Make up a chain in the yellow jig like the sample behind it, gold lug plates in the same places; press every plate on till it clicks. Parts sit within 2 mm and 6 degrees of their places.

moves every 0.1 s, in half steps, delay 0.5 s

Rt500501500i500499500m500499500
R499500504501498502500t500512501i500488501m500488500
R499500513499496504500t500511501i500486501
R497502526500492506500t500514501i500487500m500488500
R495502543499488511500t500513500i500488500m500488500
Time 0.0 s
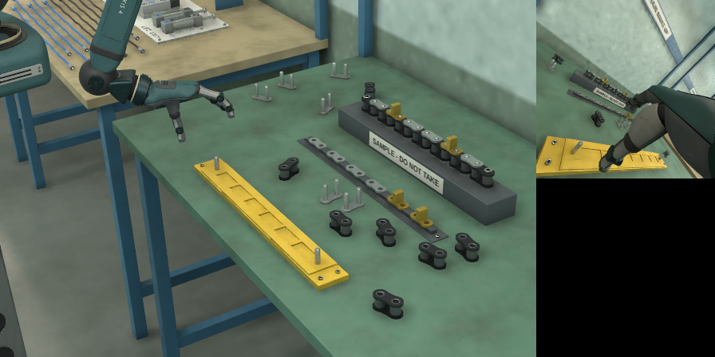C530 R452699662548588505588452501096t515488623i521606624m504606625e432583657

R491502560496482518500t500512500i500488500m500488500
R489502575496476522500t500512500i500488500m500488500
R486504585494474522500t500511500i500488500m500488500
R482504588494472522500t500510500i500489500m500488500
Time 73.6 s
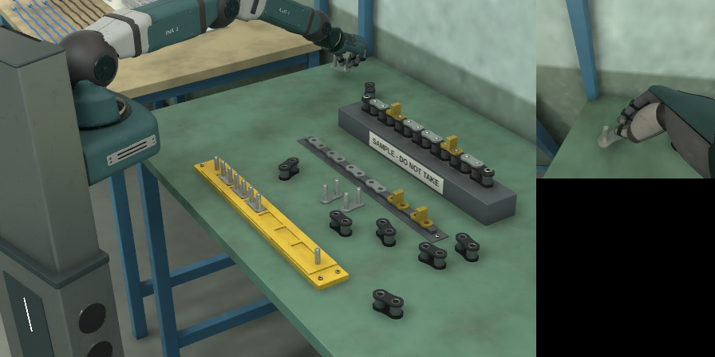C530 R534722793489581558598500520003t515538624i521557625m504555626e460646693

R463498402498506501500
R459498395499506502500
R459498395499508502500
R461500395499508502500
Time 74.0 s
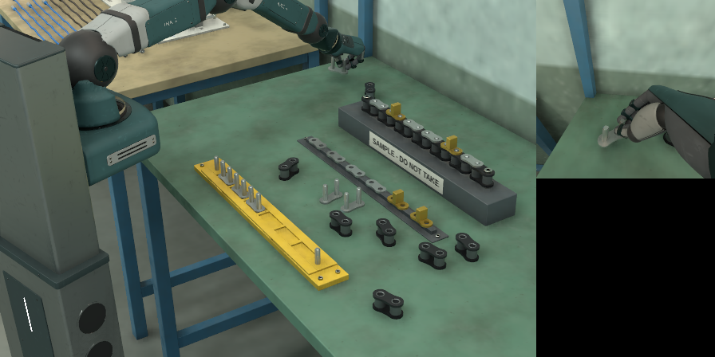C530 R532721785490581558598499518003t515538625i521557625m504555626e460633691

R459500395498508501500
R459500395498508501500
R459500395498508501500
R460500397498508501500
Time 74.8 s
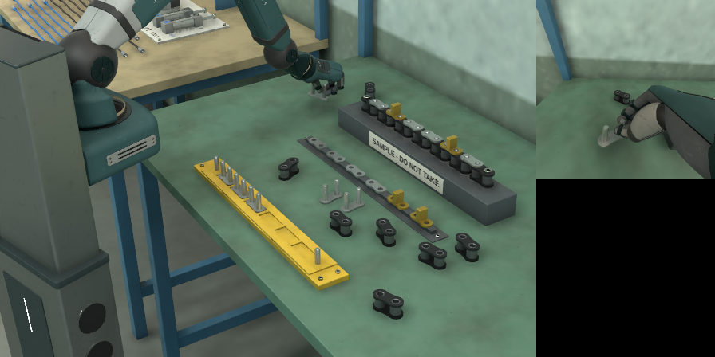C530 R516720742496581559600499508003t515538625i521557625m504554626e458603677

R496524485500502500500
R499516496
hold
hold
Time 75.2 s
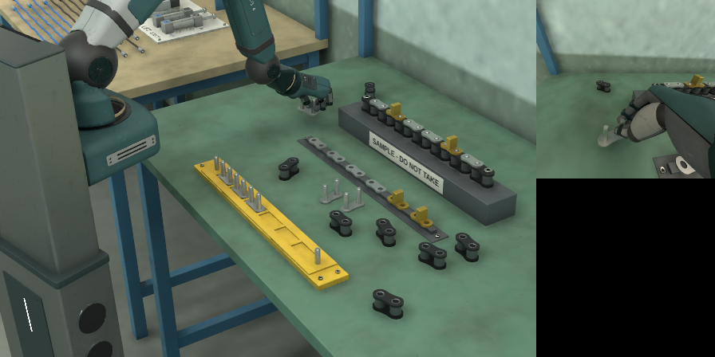C530 R509722726499581559600500502003t515538625i521557625m504554626e458599672

hold
R500502500
R500508500
R500508500
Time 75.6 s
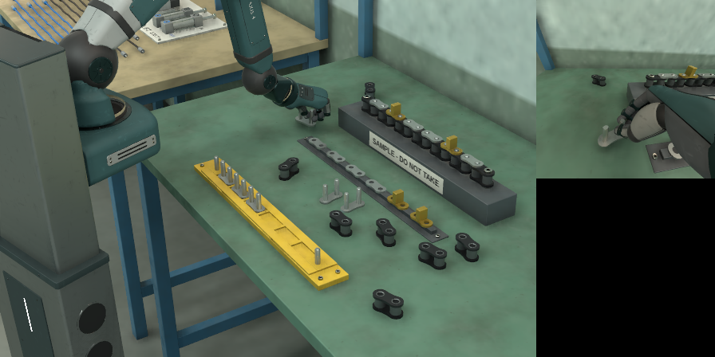C530 R509726724499581559600500501003t515538625i521557625m504554626e460601673

R501506502t500507498i500495498m500496498
R500502500t500503499i500498499m500499499
Rt500499500i500501500m500501500
R500498500t500497500i500504500m500504500
Rt500495500i500505500m500505500
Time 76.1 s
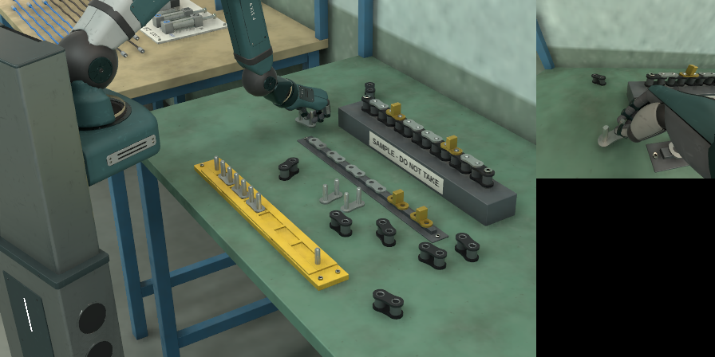C530 R509727724499581559600500501003t515538625i521557625m504554626e460602673

Rt500490499i500511500m500513500
Rt500492499i500507500m500510500
Rt500495500i500503500m500506500
Rt500499500
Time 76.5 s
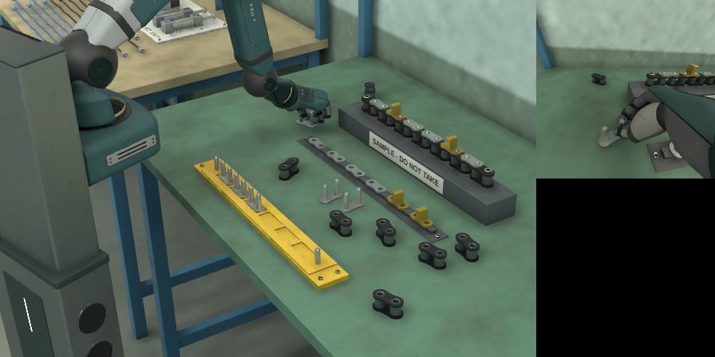C530 R509727724499581559600500501007t515536625i521559625m504556625e460602673

R500498500
R500488500
R500478500t500502500m501499500
R500466500498498501500t501506499i500497499m501498499
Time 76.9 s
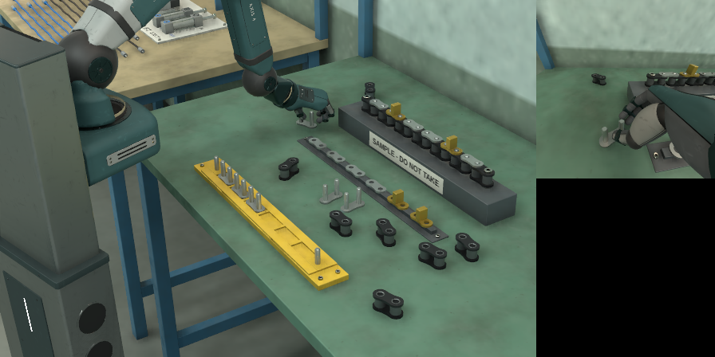C530 R509727724499581559600500501025t515527624i521567625m504567625e460602673

R500460500494496500500t500501500i500499500m500499500
R501470502487490499500m500499500
R501488502481484499500
R501498504475480499500
R502498506472476497500
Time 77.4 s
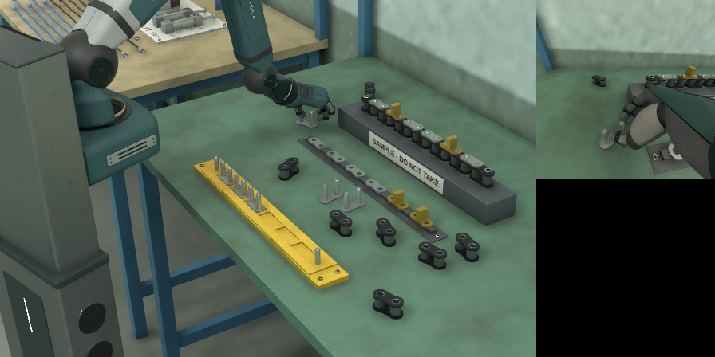C530 R509724724499581559600500501024t515528624i521566625m504567625e459600672

R500498506472474495500
R499500504474472495500
R502500506475472492500
R501498504477470492500
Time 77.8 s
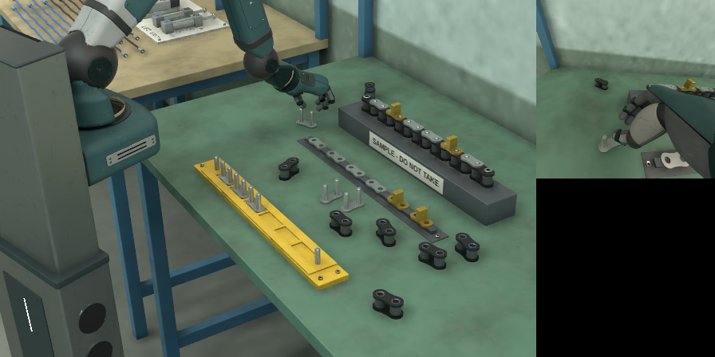C530 R509719724496585552600500508021t515529624i521565625m504565625e456595670

R499498504477470492500
R497500505479470491500
R497500505480470489500
R497500505480470489500
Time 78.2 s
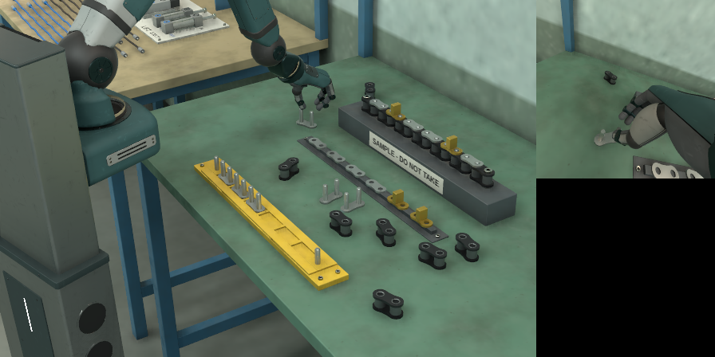C530 R509719724491594533597500526022t515529624i521565625m504565625e455593670

R499500504485472490500
R499500502487478491500
R498500501492484492500
R499500502495490495500
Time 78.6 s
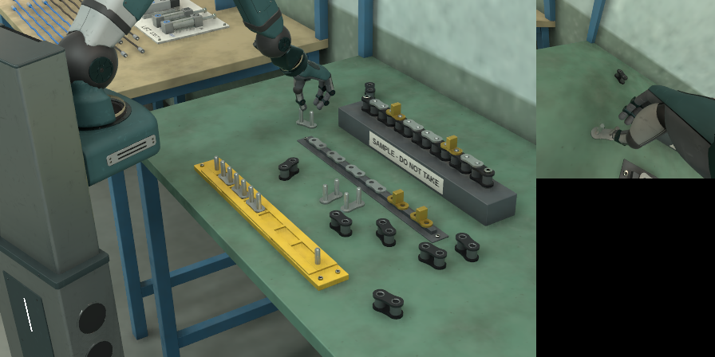C530 R509719724492599515589500546022t515529624i521565625m504565625e454593670

hold
R500500500
R500500500500500500500
hold
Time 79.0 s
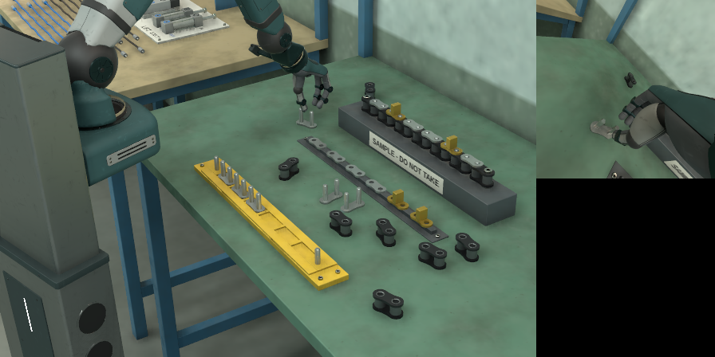C530 R509720724498600503578500562022t515529624i521565625m504565625e454593671

R500502500
R502508499
R502516499
R500530500
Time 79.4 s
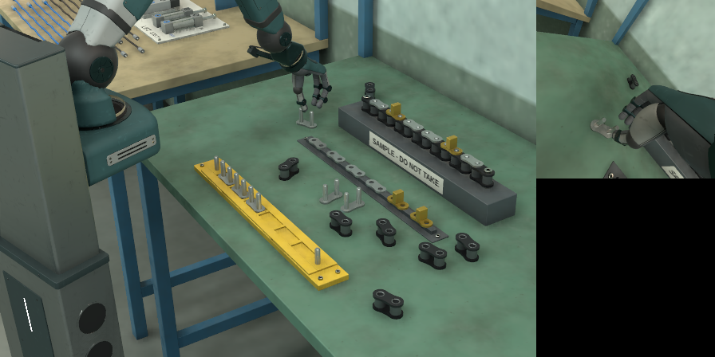C530 R508720725500600500575500566022t515529624i521565625m504565625e453593671

R501542502t500504500i500495500m500495500
R502538501
R502526499t500504500i500495500m500495500
R499512498t500504500i500495500m500495500
Rt500504500i500495500m500495500
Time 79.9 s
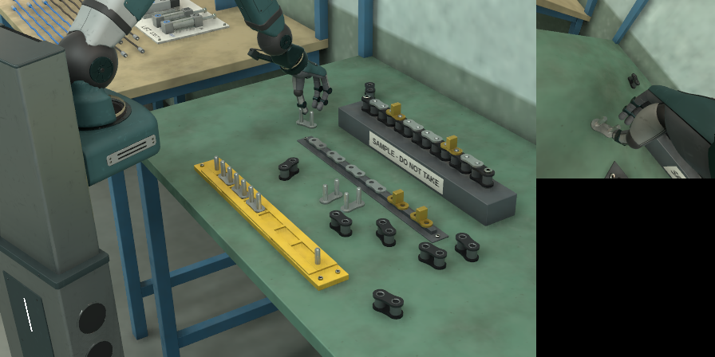C530 R509722724500600500575500566022t515529624i521565625m504565625e454594672

Rt500504500i500495500m500495500
Rt500504500i500495500m500495500
Rt500499500i500499500m500495500
Rt500503499i500497499m500500499
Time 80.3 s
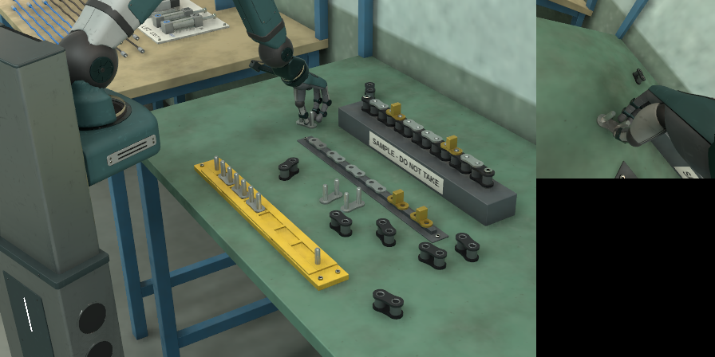C530 R509729725500600500575500566011t515533624i521559625m504559625e457599674

Rt500505498i500497498
Rt500506499i500496499m500500499
R500496500
R500490500m500498500
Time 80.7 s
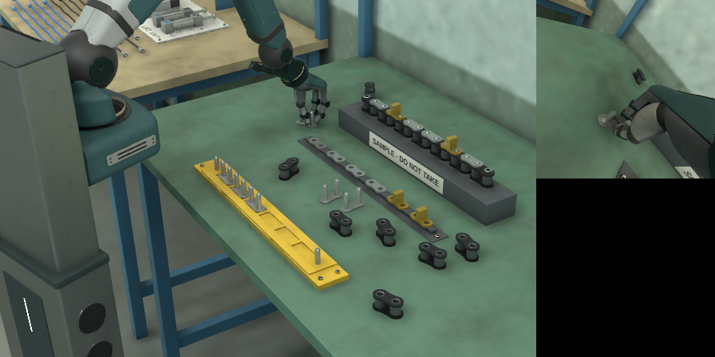C530 R509729725500600500575500566004t515536625i521555626m504553626e457599674

R500478500t501504499
R500470500
R500478500
R500490500
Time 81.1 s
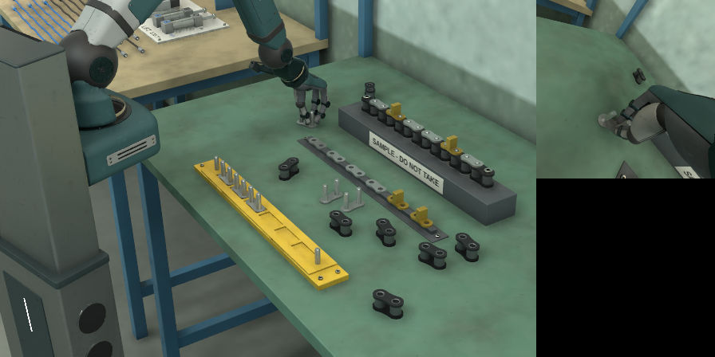C530 R509729725500600500575500566003t515537624i522555626m504554625e457599674

Rt501505498
Ri499496498
R499498498t501506498
R502494491
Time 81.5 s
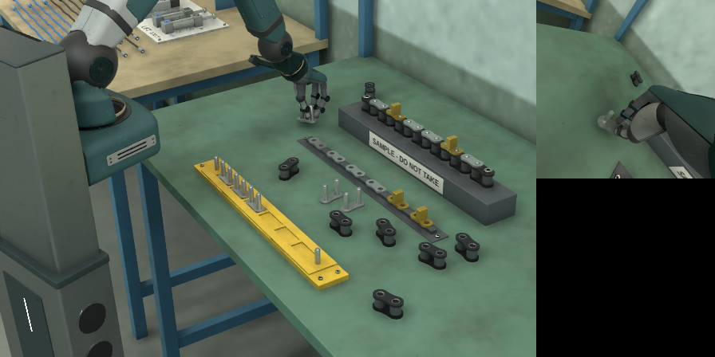C530 R509724725500600500575500566003t515537625i522555626m504554625e455596673

R504490482500502500500
R505486464500504500500
R506482445498506499500
R510480423498510499500
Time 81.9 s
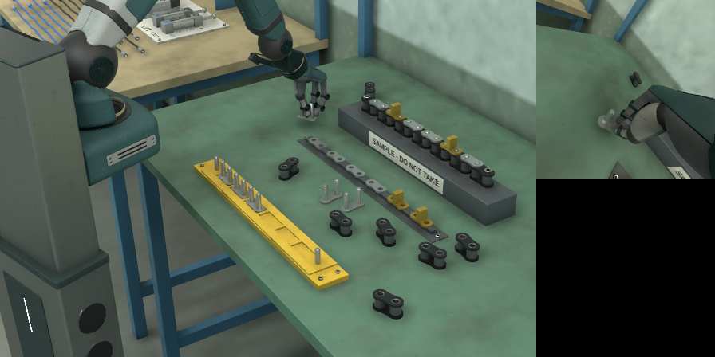C530 R509724725500600500575500566002t515537624i521555625m504553625e455596673

R514480407496512499500
R515480396496514499500
R515478394496514499500
R514478392496516499500
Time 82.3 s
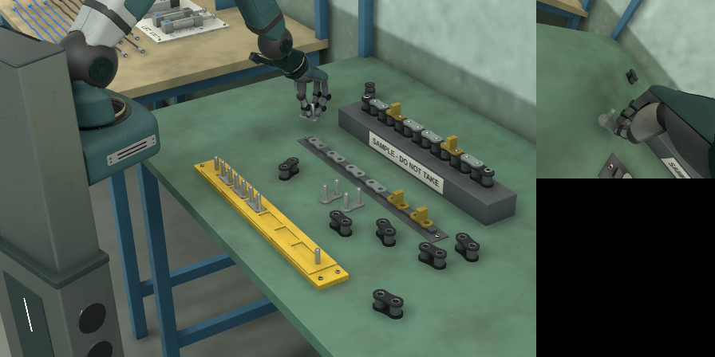C530 R510721718501600499577500564002t516537624i521555625m504553625e455592669

R516478392494516500500
R516480392494516500500
R516480392494516500500
R516480392496518499500
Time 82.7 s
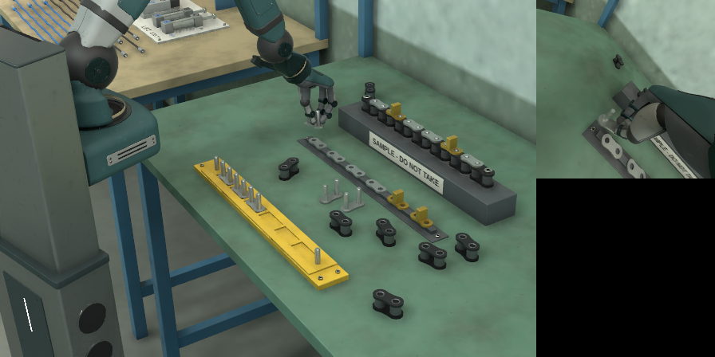C530 R512718700502600497582500557002t516537624i521555625m504553625e455588661

R517478396496518499500
R514482407496516499500
R512486422496512499500
R508490446496508499500
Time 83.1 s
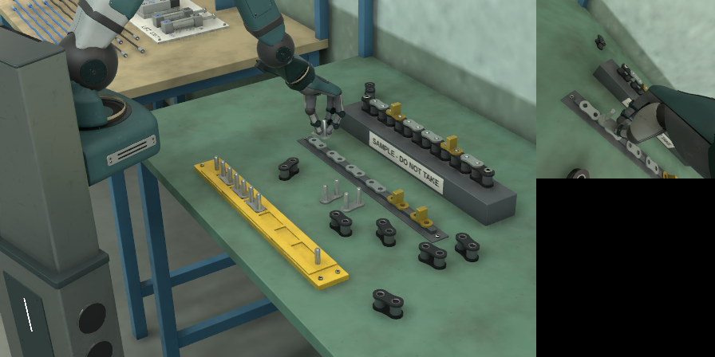C530 R515713679502600494588502547002t516537624i521555625m504553625e454582651

R505494465498506501500
R503496481t500505499
hold
hold
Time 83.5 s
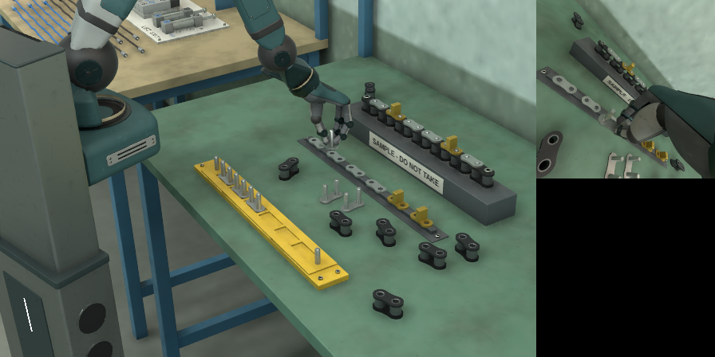C530 R517709660501600491593502536002t516537624i521555625m504553625e452578641

hold
hold
B493500500
B479500500
